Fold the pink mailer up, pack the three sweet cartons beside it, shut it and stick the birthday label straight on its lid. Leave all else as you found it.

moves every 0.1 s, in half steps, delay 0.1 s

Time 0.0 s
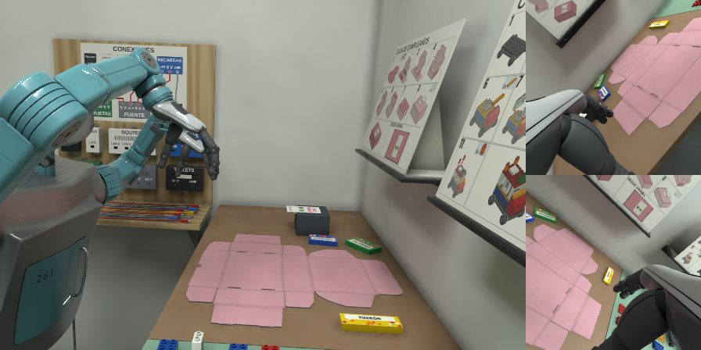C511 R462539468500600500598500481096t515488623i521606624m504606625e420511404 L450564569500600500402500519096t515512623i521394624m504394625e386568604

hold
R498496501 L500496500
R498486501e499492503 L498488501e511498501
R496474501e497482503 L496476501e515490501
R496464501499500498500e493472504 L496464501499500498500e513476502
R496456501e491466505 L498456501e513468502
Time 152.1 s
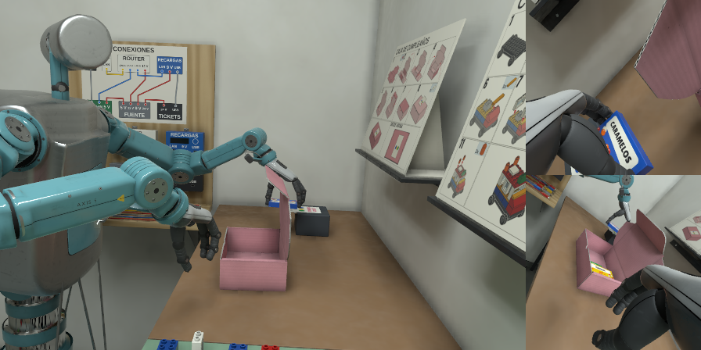C511 R471580438510598515555482582036t515521625i521572626m504572626e400544365 L521584569500600500401500516085t515503625i522403625m504402625e434563595

L399490442500492500500
L381490431500490500500
L389492429501490502500
L411498419501492502500
L437502409499492503500
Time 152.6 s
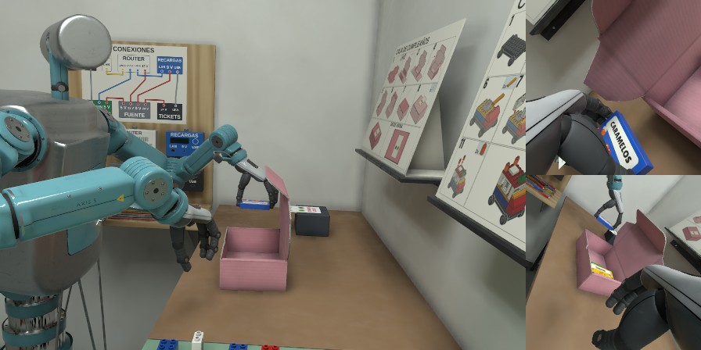C511 R471580439510598515555482582036t515521625i521572626m504572626e400544365 L494582551501600500400501508085t515503625i522403625m504402625e426572596

L473508397499490503500
L504514387501490502500
L528520379501492502500
L542520381500492500500
L532514416e531486433
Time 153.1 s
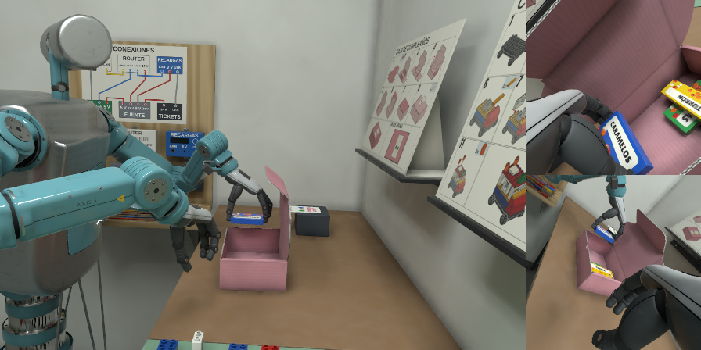C511 R471580438510598515555482582036t515521625i521572626m504572626e400544365 L496586521500600500400500499085t515503625i522403625m504402625e436574573

L516506457e517484475
L506502487
hold
Lt500484501
hold
L500506500
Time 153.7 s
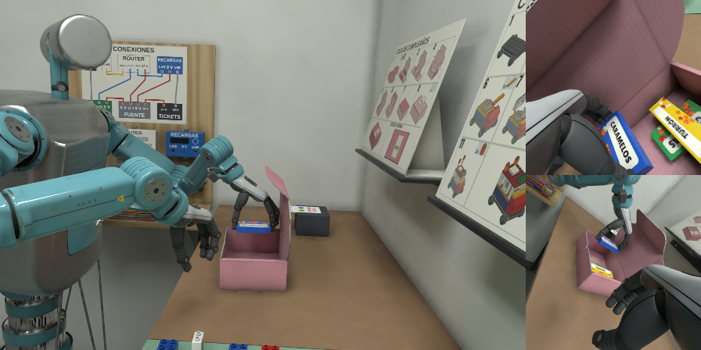C511 R471580438510598515555482582036t515521625i521572626m504572626e400544365 L498587515500600500400500499085t515503625i522403625m504402625e438572570

L500538500500498500500
L499574503
L499588503500500500500
L499582503
L499562503
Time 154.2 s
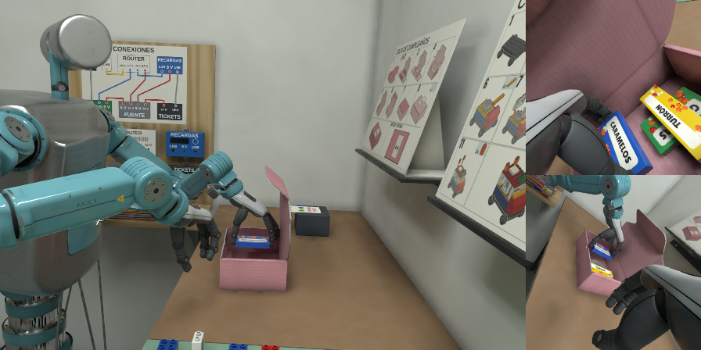C511 R471580439510598515555482582036t515521625i521572626m504572626e400544365 L498602515500600500400500498085t515503625i522403625m504402625e432579571

L498542501t501488501i499510501m500502500
L500522500t500496501i500503501m500501500
Lt500501500i500499500m500499500
Lt500501500i500499500m500498500
Lt500501500i500498500m500498500
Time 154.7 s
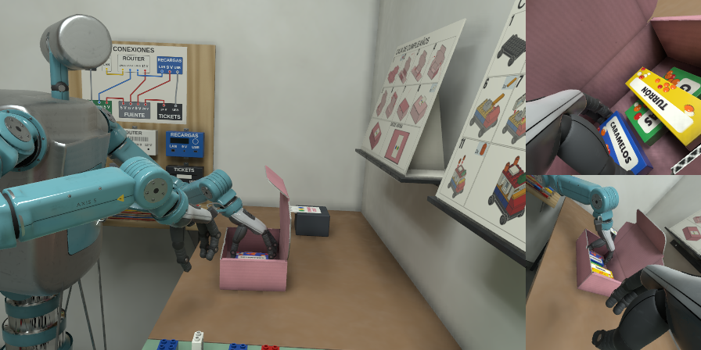C511 R471580439510598515555482582036t515521625i521572626m504572626e400544365 L498610515500600500400500498088t514505624i522401625m504401625e430581571

Lt500502500i500498500m500497500
Lt500505499i500497500m500495500
Li500496500m500497500
hold
Lt501501500
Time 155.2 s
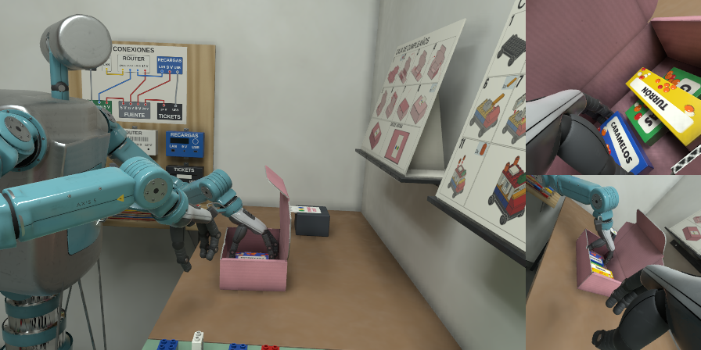C511 R471580439510598515555482582036t515521625i521572626m504572626e400544365 L498610515500600500400500498096t514509624i522396625m504396625e430581571

hold
hold
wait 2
R525498505517520507500 L500456500e518482503
R552496511533538512500 L500412500i499501500
R563494511539546517500 L499400503498498501500
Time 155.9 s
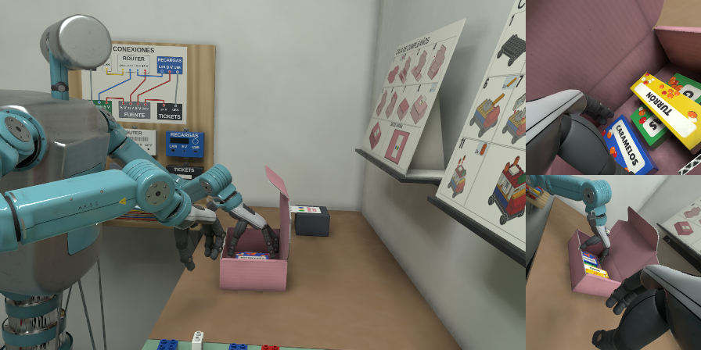C511 R476579440508596525566476571036t515521625i521572626m504572626e401546366 L498600516501600500400501498096t515510624i521396625m504396625e433578572

R561494512539548517500t500501500i500499500 L499414509494498500500t500498501i500503501m500503500
R559496513538548515500 L497442524486494496500
R559498514538546515500m500499500 L497468537479490494500t500495500i500505500
R559498514540546514500 L495486544475488493500t500498500i500501500
R559496513540548514500 L496490547472486492500t500494501i500502500m500502500
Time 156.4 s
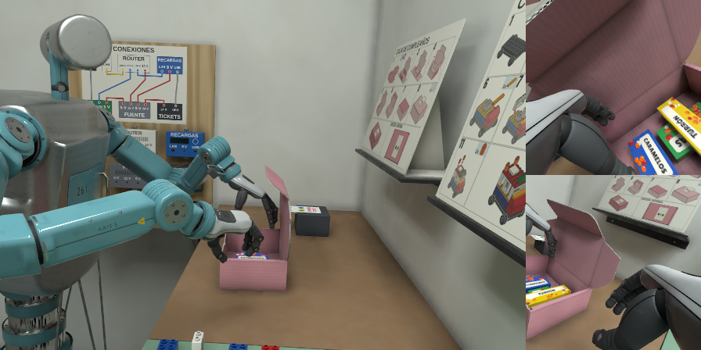C511 R493578445511583555592471525034t515522625i521571626m504571626e406555371 L497586522505599485400504491092t515507624i521401626m504399625e432577577

R557496513538548515500 L494492548470486493500t500497500i500503500m500505500
R557496515538548515500t500501500 L494492546470486493500
R557498515538548515500 L494492546472486492500t500500499i500503500m500505500e453518544
R557498515538548515500i500499500m500499500 L494492548472486490500t500497500i500503500m500505500
R556498518539548517500 L494492548472486490500t500495500i500503500m500505500
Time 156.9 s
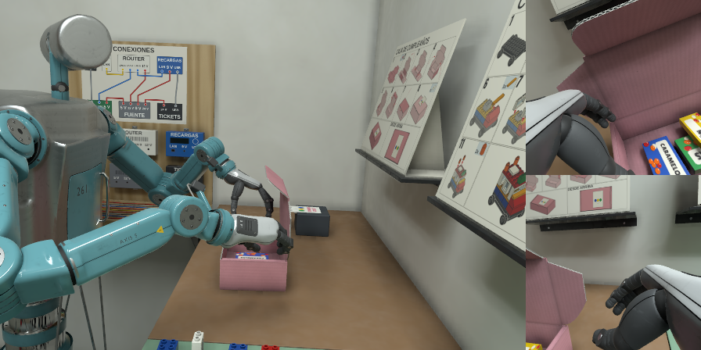C511 R509576449529562573596486474033t516523625i521571626m504571626e412570382 L496583534516590460403507477082t515502624i521405626m504406625e420583589

R554498516538544515500 L496492545472486492500i500503500m500505500
R535498510524530509500 L496492545472488492500t500496500i500503500m500505500
R514500504509514503500 L497494543472488492500t500496500i500506500m500505500
R504500501 L502494539474488492500t500495500i500503500m500505500
R502500499500502500500 L510494537477488493500t500493500i500505500m500505500
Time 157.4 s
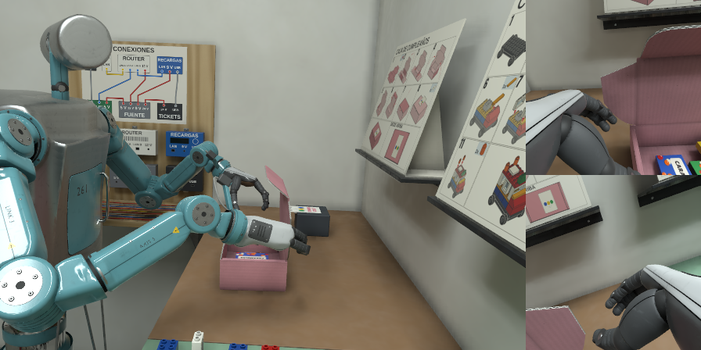C511 R517575452541550576588500452033t516523625i521570626m504570626e416578393 L496581545528576441407507463068t516495625i521412626m504413625e406587595

L517494532479490494500t500496500m500505500
L522492529482492495500t500496500i500506500m500505500
L529492524484492495500t500496500i500504500m500505500
L535494522484492497500t500493500i500506500m500505500
L536494522486492496500t500496500m500505500
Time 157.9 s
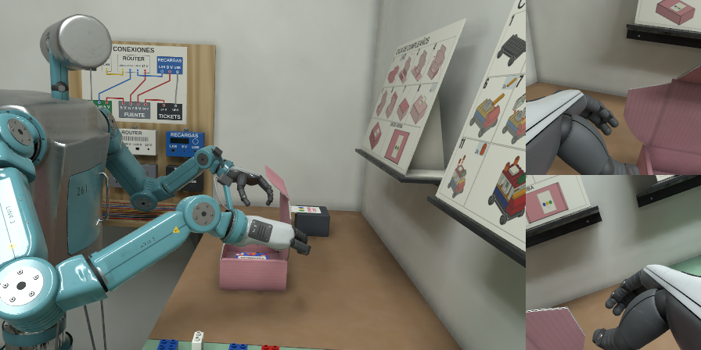C511 R517575452542550576588500452033t516523625i521570626m504570626e417578393 L503578552537563432411503455054t516488625i521418626m504421625e404588595

L536492522486492496500t500494500i500504500m500505500
L538490519486494496500i500505500m500505500
L538492519486494496500i500505500m500505500
L535494518488494495500t500496500i500506500m500504500
L529494518488494495500t500496500i500506500
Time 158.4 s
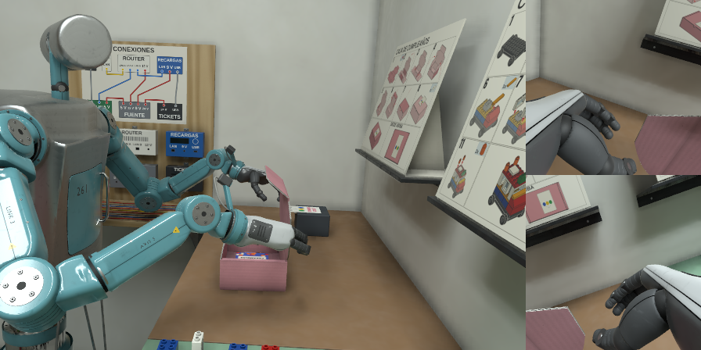C511 R517575452542550576588500452033t516523625i521570626m504570626e417578393 L513576557543553427413500450040t516482625i521426626m504428625e409588592

L518496511t500496500
Lt500499500m500501500
L500500500t500494499i500505499m500502500
Lt500499500i500501500m500501500
R499500504t500501500i500498500m500499500 L501500496t499498500i500502500m500502500
